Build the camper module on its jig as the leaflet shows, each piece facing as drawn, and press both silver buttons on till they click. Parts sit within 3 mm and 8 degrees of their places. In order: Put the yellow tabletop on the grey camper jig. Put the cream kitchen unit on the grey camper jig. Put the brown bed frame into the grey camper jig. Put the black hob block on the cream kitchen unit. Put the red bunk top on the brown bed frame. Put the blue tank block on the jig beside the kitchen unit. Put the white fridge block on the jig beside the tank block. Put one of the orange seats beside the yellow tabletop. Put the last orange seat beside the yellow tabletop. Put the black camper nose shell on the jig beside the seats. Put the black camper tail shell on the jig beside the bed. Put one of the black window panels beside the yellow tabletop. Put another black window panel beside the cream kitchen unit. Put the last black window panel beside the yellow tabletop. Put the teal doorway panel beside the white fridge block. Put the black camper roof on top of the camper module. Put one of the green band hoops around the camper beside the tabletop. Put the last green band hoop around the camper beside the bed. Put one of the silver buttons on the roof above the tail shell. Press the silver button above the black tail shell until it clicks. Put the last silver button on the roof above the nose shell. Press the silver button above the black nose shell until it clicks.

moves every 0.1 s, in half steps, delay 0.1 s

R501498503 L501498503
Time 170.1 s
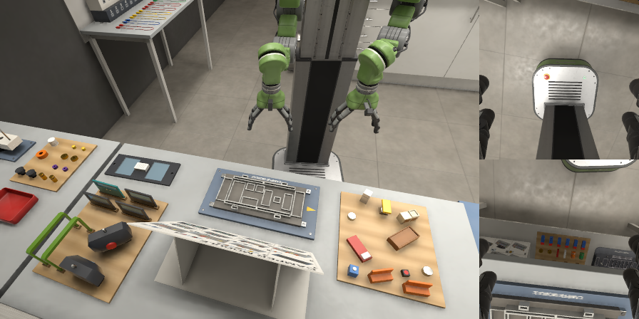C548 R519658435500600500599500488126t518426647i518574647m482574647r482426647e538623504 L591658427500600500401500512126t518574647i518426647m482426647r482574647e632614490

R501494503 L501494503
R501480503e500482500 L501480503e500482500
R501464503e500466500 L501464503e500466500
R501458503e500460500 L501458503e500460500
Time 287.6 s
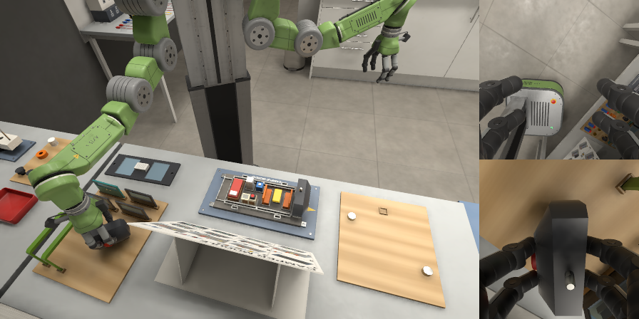C548 R393664338500600499459501591037t519474646i518527646m482526646r482474646e416601412 L626642484501600500528500404069t518543647i518458646m482458647r482542646e552602480

R522400514501518498500
R542414524503532499500
R558434533503546499500
R564462538503552499500
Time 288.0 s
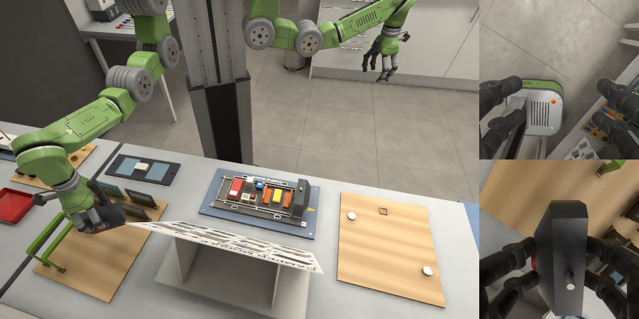C548 R399647342500600499476501597037t519474646i518527646m482526646r482474646e420596417 L626642484501600500528500404069t518543647i518458646m482458647r482542646e552602480

R565482541502554501500e528506538
R565496541503554499500e527510539
R565498541501554498500e525512539
R565500541501554498500
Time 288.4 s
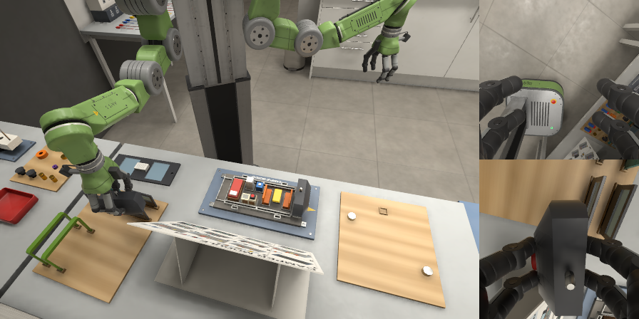C548 R415644351500600499521501598037t519474646i518527646m482526646r482474646e426598426 L626643484500600500528500404069t518543647i518458646m482458647r482542646e552602480

R567500541503554499500
R568500540503554499500
R566500539501554498500
R565500541501554498500
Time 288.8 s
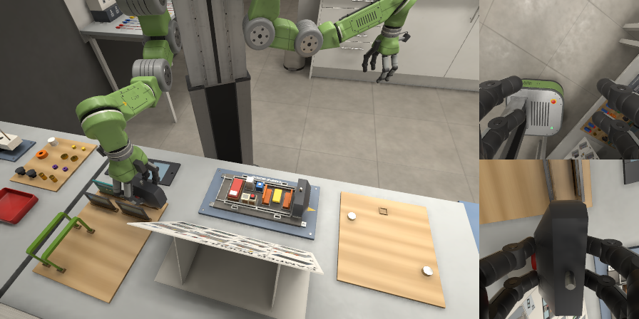C548 R428644358500600499553501585037t519474646i518527646m482526646r482474646e430603434 L626643484500600500528500404069t518543647i518458646m482458647r482542646e552602480

R565500541501554498500
R565500541501554498500
R565500541503554499500
R564498540503554499500
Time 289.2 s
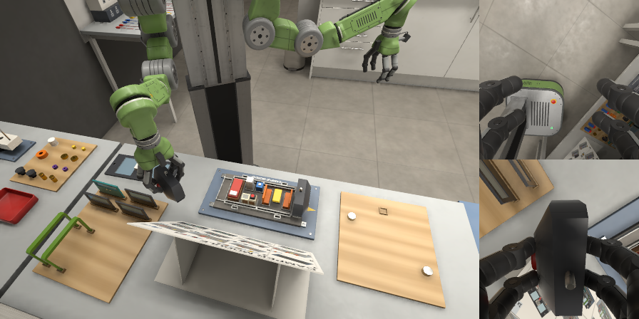C548 R445644368499600499585501552037t519474646i518527646m482526646r482474646e433606440 L626643485500600500528500404069t518543647i518458646m482458647r482542646e552602480

R564500540501554498500e509504521
R565500541501552498500e507502520
R565500541501552498500e506500516
R564506540501554498500e504502517
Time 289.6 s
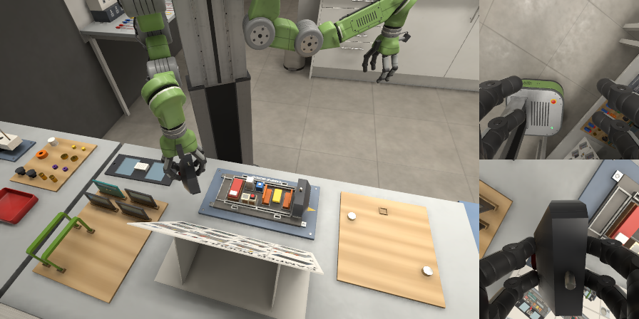C548 R457644375499600499598501520037t519474646i518527646m482526646r482474646e434607444 L626643484500600500528500404069t518543647i518458646m482458647r482542646e552602480

R562518539501552498500e505508515
R557546535501548498500
R548570529501542498500e502542512 Le500498500
R531580520501528498500
